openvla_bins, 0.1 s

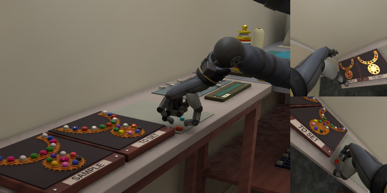R 85 74 1122, -5 97 25, -92 -14 36, 13, tips 17 27 106, 17 67 108, 6 43 74, -10 40 66, -22 39 59. L -75 -231 856, -4 97 25, 95 11 -29, 96, tips 15 12 123, 21 -106 124, 4 -106 125, -13 -107 122, -28 -104 102. Camera 360, 4 -97 -25

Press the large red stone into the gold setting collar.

128 128 128 128 128 128 36 128 128 128 128 128 128 128 128 128 128 128 128 128 128 128 128 128 128 128 128 128 255 128 128 128 128 128 128 128 128 128 128 128 128 128 128 128
